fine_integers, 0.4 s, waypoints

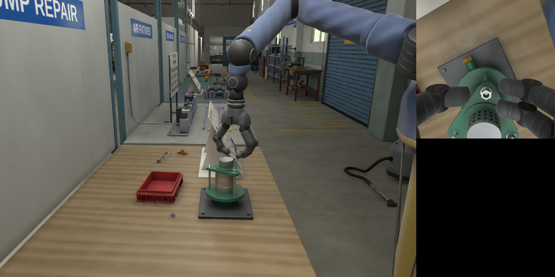R 123 -794 165, 1 0 -100, 20 98 0, 32, tips 0 -30 159, 15 24 160, -15 24 160. Base. Camera 1188 -518 540, -91 -32 -27, -33 94 1
12323,-79390,16502,3227,31165,-50,3207,0,-3028,15875,1517,2439,16010,-1517,2420,16043,0,0,0

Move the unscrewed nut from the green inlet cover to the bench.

12367,-79369,15803,4457,31000,-22,2505,0,-2612,15865,1517,2195,15915,-1517,2168,16041,4,10,-2
